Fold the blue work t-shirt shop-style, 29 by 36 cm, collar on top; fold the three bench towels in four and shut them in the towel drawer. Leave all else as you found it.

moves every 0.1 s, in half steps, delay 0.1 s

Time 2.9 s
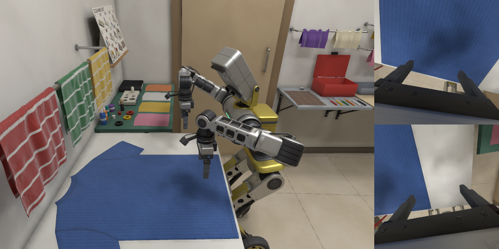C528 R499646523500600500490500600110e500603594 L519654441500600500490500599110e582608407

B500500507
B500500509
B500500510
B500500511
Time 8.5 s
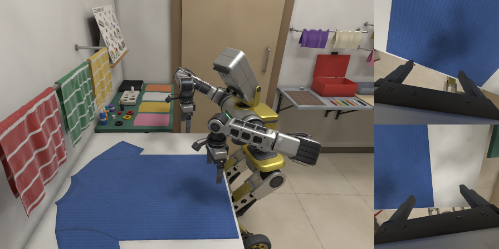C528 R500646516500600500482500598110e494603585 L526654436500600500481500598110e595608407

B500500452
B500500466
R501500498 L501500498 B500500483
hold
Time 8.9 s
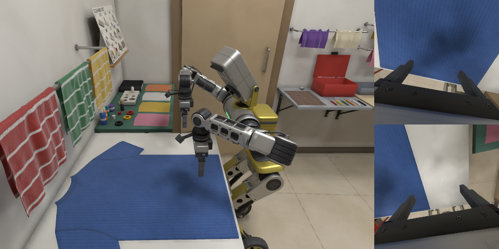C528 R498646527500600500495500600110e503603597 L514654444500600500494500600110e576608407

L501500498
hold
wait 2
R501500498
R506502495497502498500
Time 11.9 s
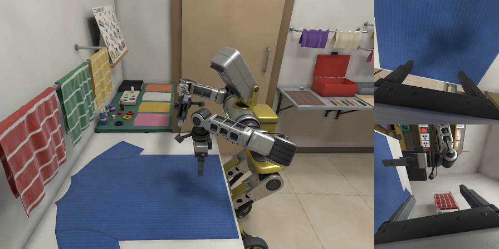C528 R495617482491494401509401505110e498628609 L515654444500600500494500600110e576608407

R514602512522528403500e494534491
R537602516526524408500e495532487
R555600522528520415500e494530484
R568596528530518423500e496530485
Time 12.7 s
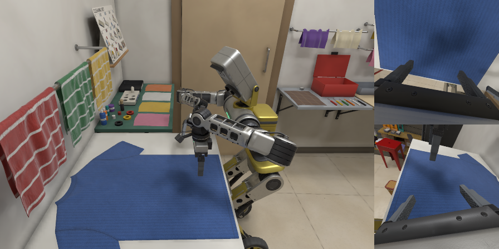C528 R515659493487558419405469492110e496645602 L515654444500600500494500600110e576609407

R561546543527508468500e499518487
R550538540526506474500e499516492
R542528534522506479500e499512487
R532520527516504484500e500510493
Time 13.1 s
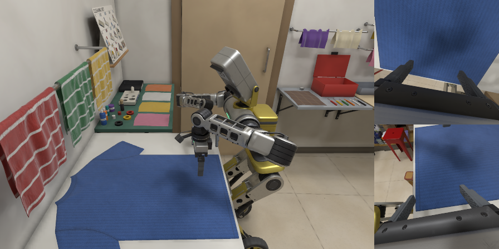C528 R526667502497573431401491495110e496648601 L515654444500600500494500600110e576608407

R521514519511502491500e500508497
R511508512506502495500
hold
hold
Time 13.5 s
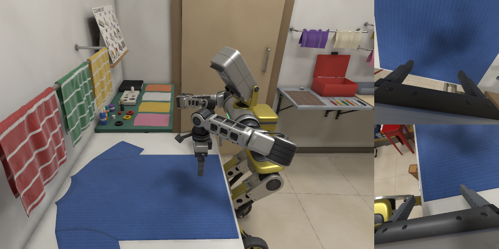C528 R531671506502579438400500497110e496650600 L515654444500600500494500600110e576608407

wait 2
L499500504504498501500
L495502511510494502500
L491502520517488504500e505508496
L488502528523484506500e505510496
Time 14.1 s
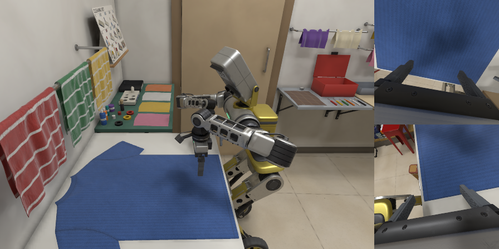C528 R531671506502579438400500497110e496650600 L514654445499600504492496600110e576610406

L484500537530480506500e507518493
L481496545537474506500e506526492
L476488552545468505500e507530490
L470480557553464505500e505534489
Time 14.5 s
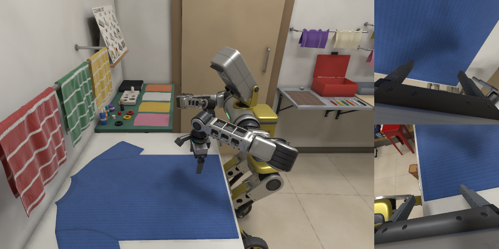C528 R531671506502579438400500497110e496650600 L511654453493597525478474594110e577613405

L463470562559462503500e504540488
L458456563567458498500e498546489
L453442560575456491500e499552487
R500500500 L449428555581456486500e495550489
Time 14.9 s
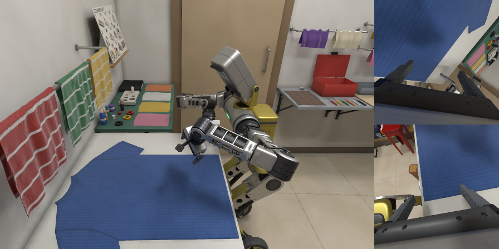C528 R531671506502579438400500497110e496650600 L503647466479578560454438564110e578621403

L443416546587456481500e490556490
L438406532594456474500e484558491
L434400514600458465500
L430398499603464458500
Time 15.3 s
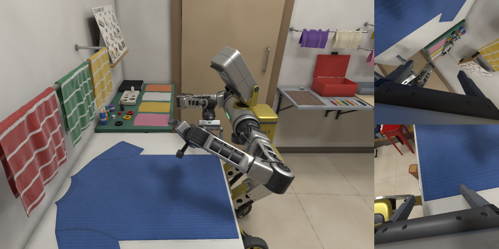C528 R531671506502579438400500497110e496650600 L491630476462533586432427498110e576632401

L424404483607470448500e458564500
L417416468611476443500e455554505
L412434462610482438500e450546509
L407460459612488432500e445544512
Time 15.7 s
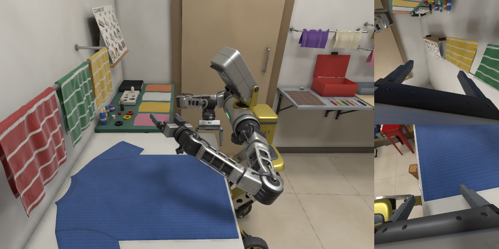C528 R531671506502579438400500497110e496650600 L475609473444482580421483441110e568644401

L403486464611494426500
L401512474607498424500
L404536491602500420500
L409562512598502417500
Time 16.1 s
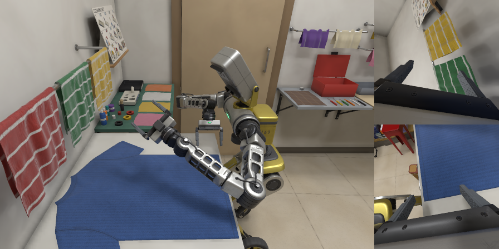C528 R531671506502579438400500497110e496650600 L454605466423463552440569460110e556652404

L420580534589502416500e429512531
L435596554580500414500e431502532
L454604568571498413500e431494535
L472606571565492414500e436486536
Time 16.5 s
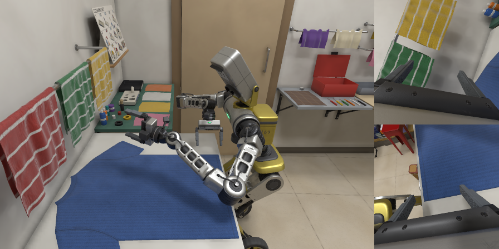C528 R531671506502579438400500497110e496650600 L437622472407490535497598522110e540654411

L487594557559484419500e445480532
L497576535552476426500e452470530
L505562518546470435500e462468522
L509550509542466444500e467470523
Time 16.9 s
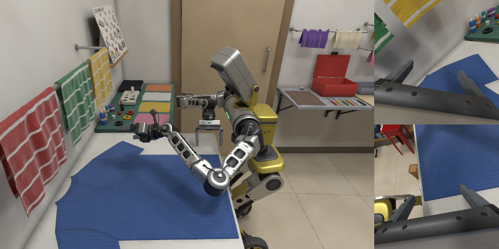C528 R531671506502579438400500497110e496650600 L433644485411536528545559567110e526648419

L514542505536464449500e473474520
L519536504531462453500e476474520
L523532502526462457500e475468522
L524526500520464461500e480474518
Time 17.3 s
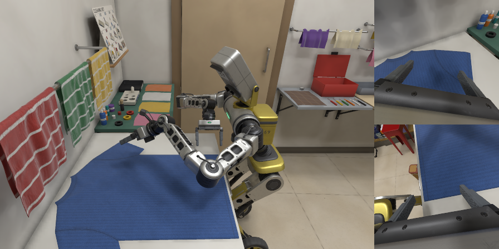C528 R531671506502579438400500497110e496649600 L436652486421558519540525588110e522644423

Re500496500 L526520498516466467500e482474519
L527514497512466472500e484474516
L525514496508470474500e487478515
Re500498500 L521508495505474479500e488480514
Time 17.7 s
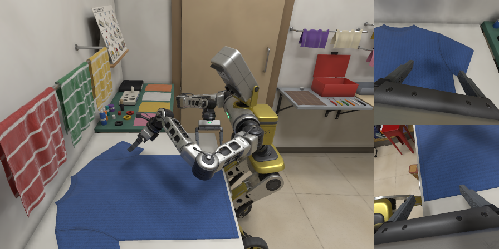C528 R531671506502579438400500497110e496649600 L442657485435575508519505598110e518638426

L520506497504478483500e493480510
L515506496504480488500
L512500496501486491500
L508500499500490493500
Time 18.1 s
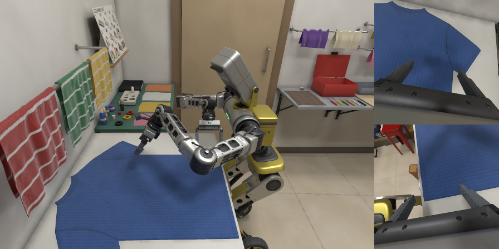C528 R531671506502579438400500497110e496650600 L446658484444583501501500600110e517635428

hold
hold
R501500498500500500495 L492502511500500500495
R503502500500500500484 L482502526500500503485
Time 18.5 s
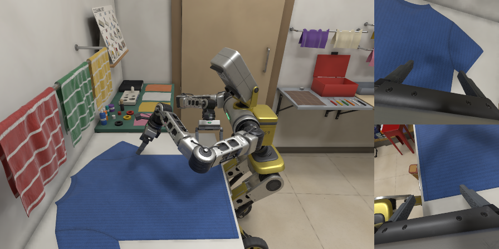C528 R531671506502579438400500497110e496649600 L447658484447585498497500600110e516634429

R503504500 L468506541
R503506500500500500489 L459508552500500503491
R504506498 L456512555499500504500
R504508498500500500489 L458516553499500504490
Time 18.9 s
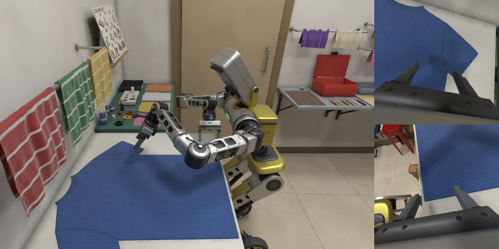C528 R532671506502579438400500497083e496650599 L441659492446584498497500600086e510634437

R504508498 L459518552499500504500e474500550
R503510500500498500490e503508500 L459522552499500504490e477500550
R503512500 L460524550501500506500
R503514500500500500492 L459526547502500504492
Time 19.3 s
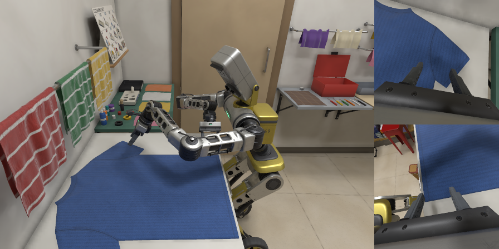C528 R533674506502579438400500496062e496652599 L430664505443582498496501600066e504635452

R504510498 L461522546500502503500
R503512500500500500496 L462526544499502504495
R501514498 L463534542499500504500
R503516500500500500496 L464538541499500504495
